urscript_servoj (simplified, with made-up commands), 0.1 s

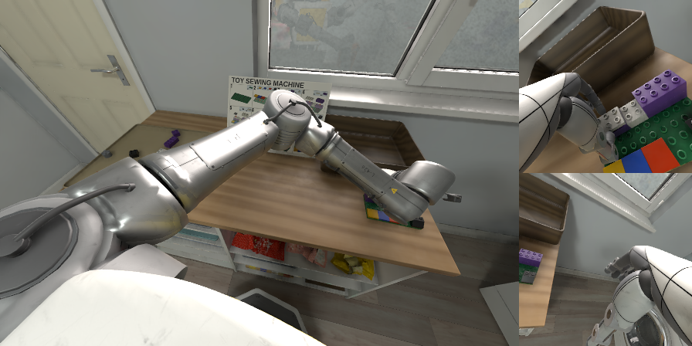R joints 36 125 -37 118 -84 48 -140, 464 -471 247, 0 0 -100, 97 -26 0, 104, tips 9 -10 133, 25 112 135, 7 113 135, -11 113 131. L joints 92 6 -94 87 53 -83 119, 606 -208 30, 1 -2 -100, -98 -17 0, 19, tips 16 -26 122, 17 -75 124, 7 -48 68, -11 -46 60. Torso joints 636. Base. Head 24 48. Camera 126 29 533, 61 27 -74, 41 -91 0
right: servoj([0.6284, 2.1763, -0.6472, 2.0560, -1.4673, 0.8374, -2.4457])
right: rq_move(0)
right: set_thumb([0.009, -0.010, 0.133])
right: set_index([0.025, 0.112, 0.135])
right: set_middle([0.007, 0.113, 0.135])
right: set_ring([-0.011, 0.113, 0.131])
left: servoj([1.5973, 0.0976, -1.6417, 1.5225, 0.9287, -1.4508, 2.0757])
left: rq_move(208)
left: set_thumb([0.016, -0.026, 0.122])
left: set_index([0.017, -0.075, 0.124])
left: set_middle([0.007, -0.048, 0.068])
left: set_ring([-0.011, -0.046, 0.060])
set_torso([0.636])
set_base([0.000, 0.000, 0.0000])
set_head([0.4180, 0.8372])

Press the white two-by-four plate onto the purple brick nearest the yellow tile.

right: servoj([0.6288, 2.1772, -0.6479, 2.0566, -1.4671, 0.8367, -2.4457])
left: servoj([1.6006, 0.0989, -1.6376, 1.5255, 0.9312, -1.4540, 2.0743])
left: rq_move(204)
left: set_thumb([0.016, -0.025, 0.122])
left: set_index([0.017, -0.076, 0.124])
left: set_middle([0.007, -0.047, 0.072])
left: set_ring([-0.011, -0.045, 0.063])
set_base([0.000, 0.000, 0.0001])
